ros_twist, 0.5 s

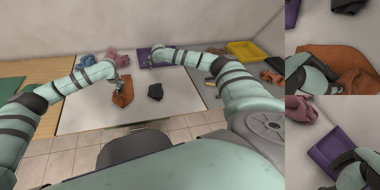R 603 -220 901, 0 0 -100, 100 -9 0, 37, tips 12 15 104, 17 64 106, 4 64 105. L 439 31 891, -32 33 -89, -62 64 46, 0, tips 12 -30 105, 18 -42 105, 4 -41 105. Base. Head -15 55. Camera 105 -20 1397, 48 -15 -86, -26 -97 2

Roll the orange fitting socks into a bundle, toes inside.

right_twist: {linear: {x: 0.000, y: -0.001, z: 0.000}, angular: {x: 0.00, y: 0.00, z: 0.00}}
right_gripper: {position: 0.036}
right_thumb: {thumb_x: 0.000, thumb_y: 0.000, thumb_z: 0.000}
right_index: {index_x: 0.000, index_y: 0.000, index_z: 0.000}
right_middle: {middle_x: 0.000, middle_y: 0.000, middle_z: 0.000}
left_twist: {linear: {x: 0.056, y: -0.059, z: -0.033}, angular: {x: 0.16, y: 0.15, z: 0.12}}
left_gripper: {position: 0.000}
left_thumb: {thumb_x: 0.000, thumb_y: 0.000, thumb_z: 0.000}
left_index: {index_x: 0.000, index_y: 0.000, index_z: 0.000}
left_middle: {middle_x: 0.000, middle_y: 0.000, middle_z: 0.000}
cmd_vel: {linear: {x: 0.000, y: 0.000}, angular: {z: 0.000}}
head: {pan: 0.00, tilt: 0.00}
